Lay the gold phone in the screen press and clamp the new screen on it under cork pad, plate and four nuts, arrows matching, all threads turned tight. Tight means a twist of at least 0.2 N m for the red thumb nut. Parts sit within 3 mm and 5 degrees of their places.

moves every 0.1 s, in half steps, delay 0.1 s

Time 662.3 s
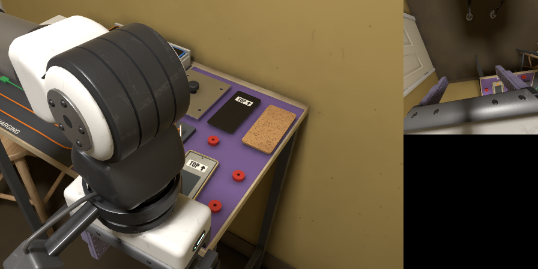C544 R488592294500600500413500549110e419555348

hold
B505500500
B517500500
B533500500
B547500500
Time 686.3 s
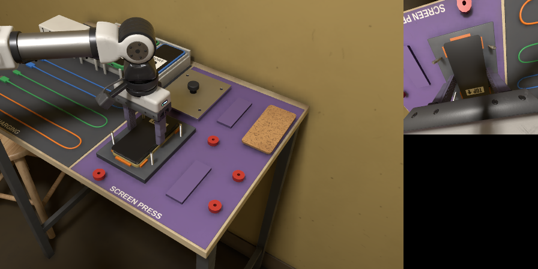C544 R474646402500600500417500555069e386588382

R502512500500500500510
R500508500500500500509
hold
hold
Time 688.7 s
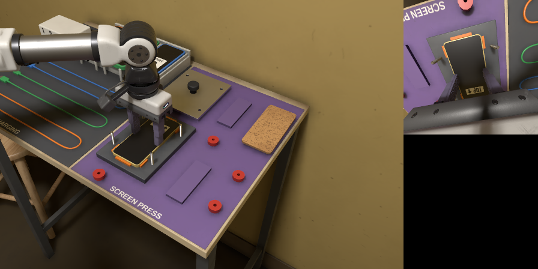C544 R475647402500600500417500555054e387589382

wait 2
R500482500
R502462502500500500532
R517450504
R538454506
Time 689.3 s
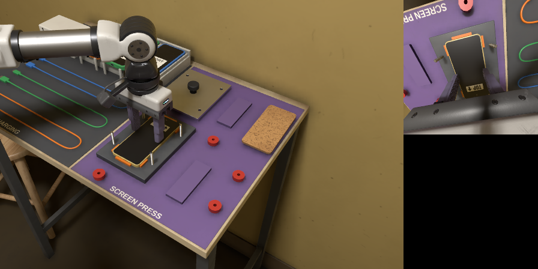C544 R475644403500600500417500555054e387587382

R568470512
R589488515
R602500519
R604502518502498500500
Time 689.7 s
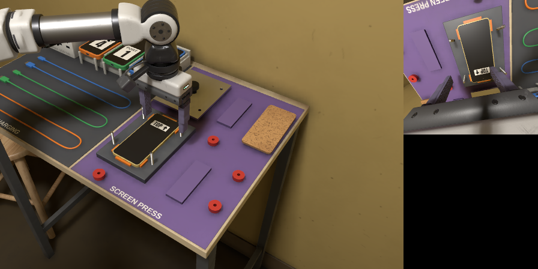C544 R487637405500600499417500556086e399583386

R604502518
R602500519
R602500519
R602500519
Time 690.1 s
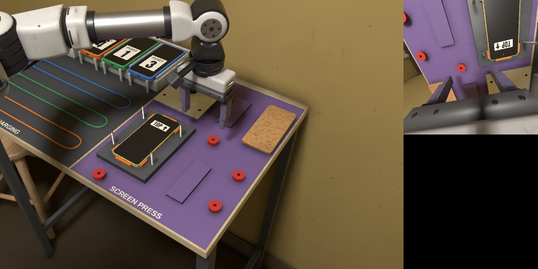C544 R508637408500600500416500555086e420583390

R604500518502498500500
R602502517
R598502518
R590502517
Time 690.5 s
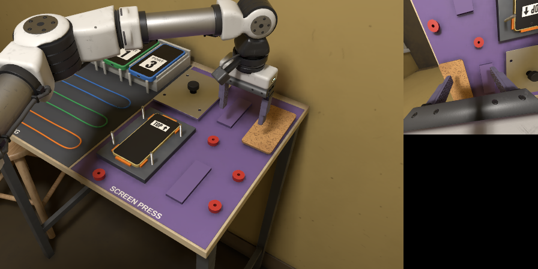C544 R530637412500600500416500554086e443583388

R570500513
R545500509
R522500506
R509500504
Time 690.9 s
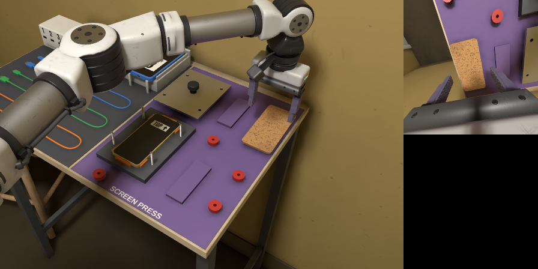C544 R545637414500600500416500554086e461584382

hold
hold
hold
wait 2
R500518500
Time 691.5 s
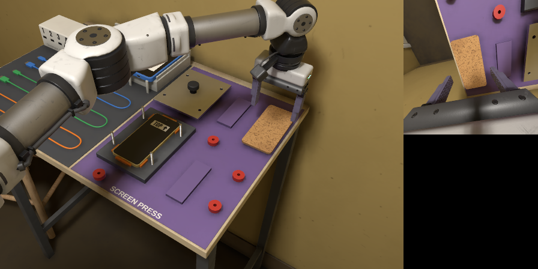C544 R546637415500600500416500554086e462584381

R500538500
R498554500
R498556500
R500544500
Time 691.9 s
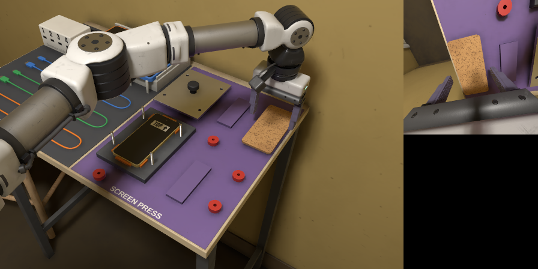C544 R546645415500600500416500554086e462587382

R500528500500500500484
R500514500
R500506500
hold
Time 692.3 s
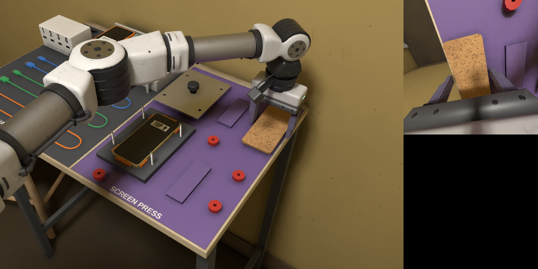C544 R546651415500600500416500554075e462590382

R500500500500500500495
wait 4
R500480500
R498460500
R489438498
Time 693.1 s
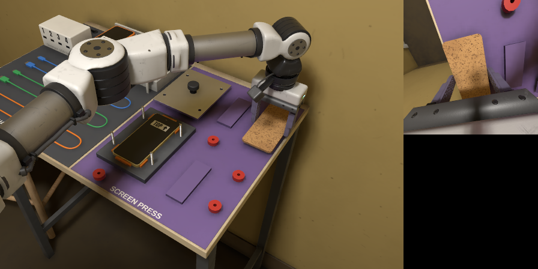C544 R546648415500600500416500554073e462590382

R474432495
R447446491
R421472486e410492530
R404492484
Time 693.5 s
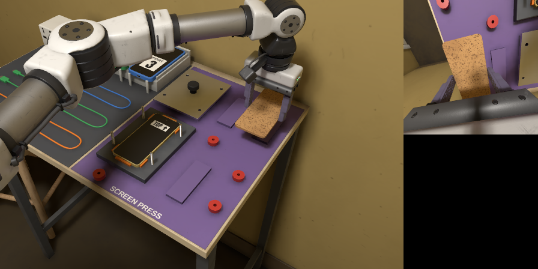C544 R538637414500600501416500554073e455583384

R400498483
R396500482
R395500480498502500500
R395502480
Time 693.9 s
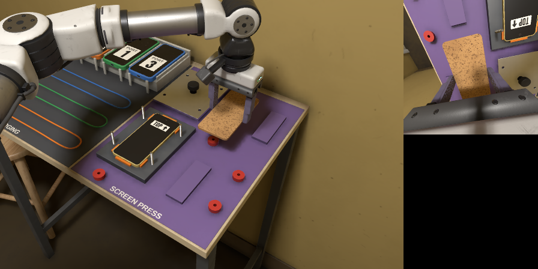C544 R517636410500600501416500554073e432583389

R396502482
R394502482
R394500482
R396502482
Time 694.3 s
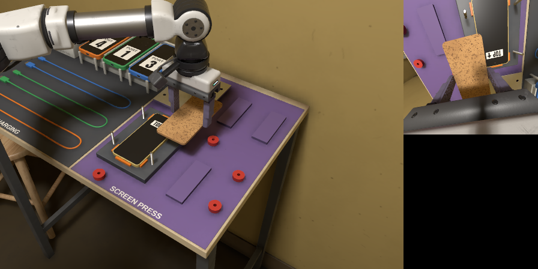C544 R496636406500600501416500555073e410583388

R400504481
R419518485
R440532488
R468540495
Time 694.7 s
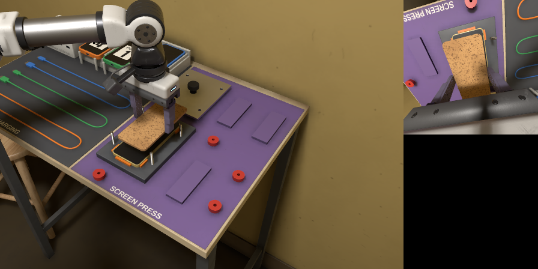C544 R477638403500600501416500555073e390584383

R489536498
R500522500
R502510500
hold
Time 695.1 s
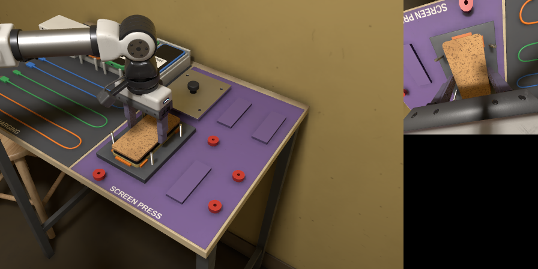C544 R475644403500600500416500555073e387587382

hold
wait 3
R498504500
R498506500
R500510500
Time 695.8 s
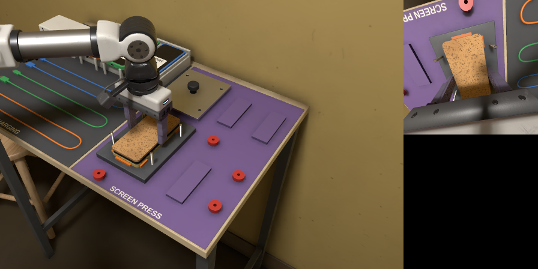C544 R475645403500600500416500555073e387587382

R500512500500500500512
hold
hold
hold
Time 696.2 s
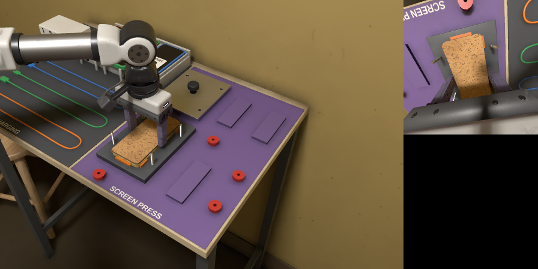C544 R474647403500600500416500555073e387588382

hold
hold
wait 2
R500480500
R502460502500500500461
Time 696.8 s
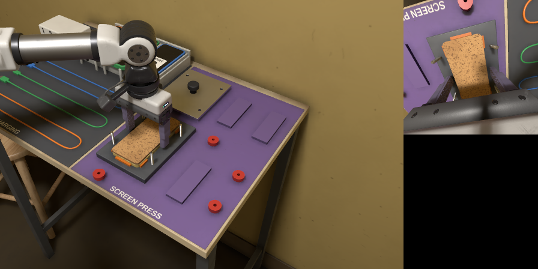C544 R474647403500600500416500555085e387588382

R510448516
R520452535
R532468561e547492518
R542486579
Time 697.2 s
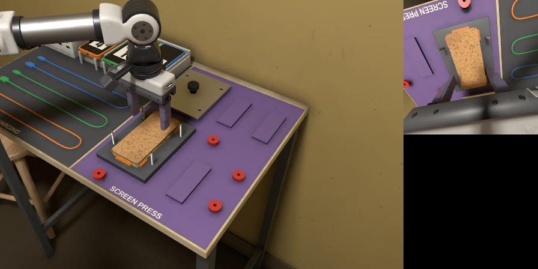C544 R477637407500600500416500555064e389584383

R549498592
R551502593
R551502595
R549502596
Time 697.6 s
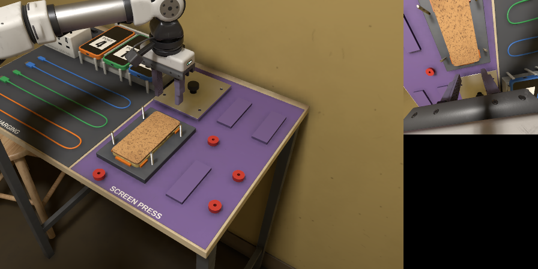C544 R486636423500600500416500555046e403584387

R549502592
R545500584502500502500
R535500566
R522500544
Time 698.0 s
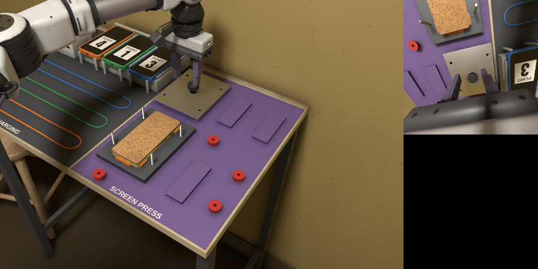C544 R497636443500600499416500555046e423584390

R511500524
R505500511
hold
hold
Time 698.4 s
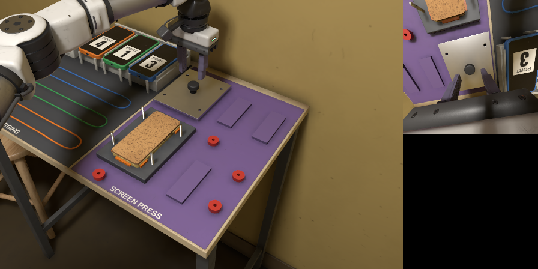C544 R499636448500600500416500555046e431584389

hold
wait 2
R504516499
R508532498
R506544499
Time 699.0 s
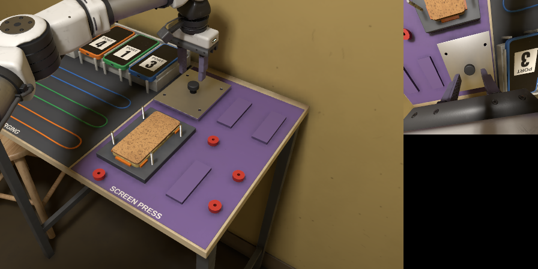C544 R500638448500600500416500555046e431584389

R502544500
R500534500
R500522500500500500469
R500512500
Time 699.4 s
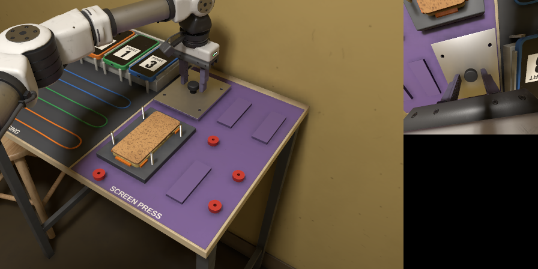C544 R500646448500600500416500555046e431588390

R500506500
hold
hold
hold
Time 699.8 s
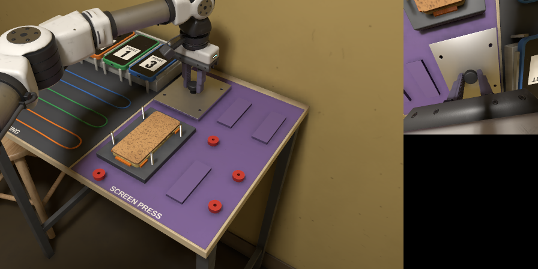C544 R500647448500600500416500555029e431589390

hold
R500478500
R500456498
R494432489
R484426473
R470444447
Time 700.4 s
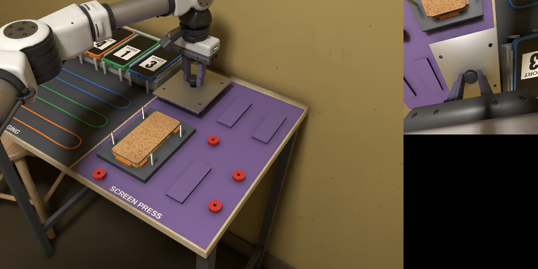C544 R500640447500600500416500555029e430586390

R457474423
R447496409498500498500
R445500406
R444502402e404510482
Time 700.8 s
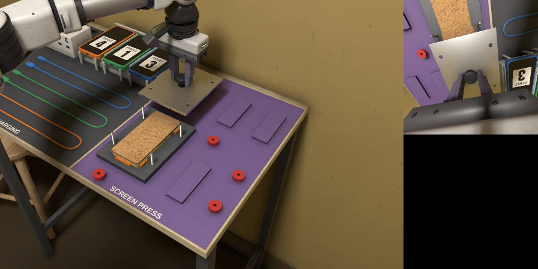C544 R492633433500600501416500555029e413582389

R446504401
R446504403
R450502411
R460500431
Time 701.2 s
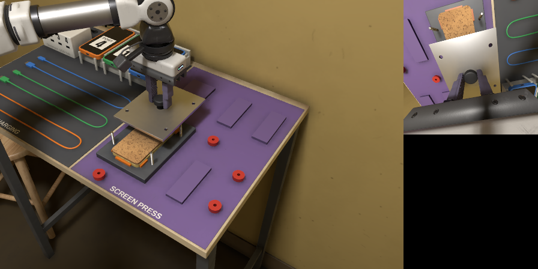C544 R482634416500600501416500555029e395583385

R476500454
R489500476
R495498489
hold
